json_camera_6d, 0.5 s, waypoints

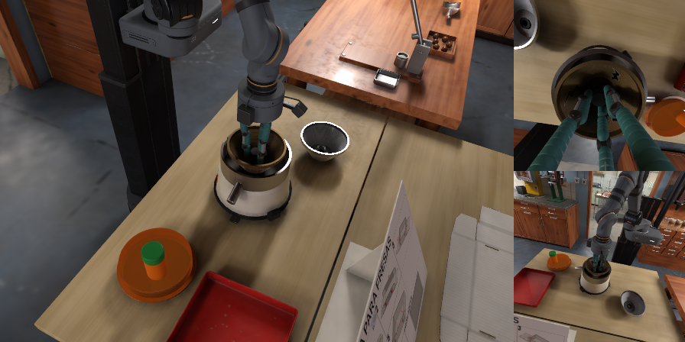R -2 -44 963, -6 67 74, 48 67 -57, 28. Camera 835, 7 -67 -74
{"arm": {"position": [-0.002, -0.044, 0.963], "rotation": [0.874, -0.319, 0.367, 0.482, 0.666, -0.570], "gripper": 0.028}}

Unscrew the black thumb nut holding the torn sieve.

{"arm": {"position": [-0.001, -0.047, 0.961], "rotation": [-0.041, -0.732, 0.680, 0.997, 0.012, 0.073], "gripper": 0.000}}
